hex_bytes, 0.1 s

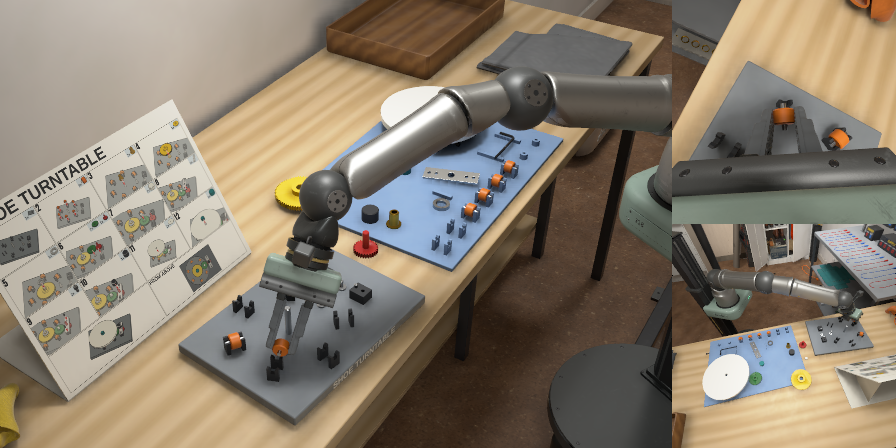R -88 930 927, -29 80 -52, -96 -25 15, 22. Base. Camera 1003, -1 61 79, 100 1 0

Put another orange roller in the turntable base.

804803833800800800FF9800800800
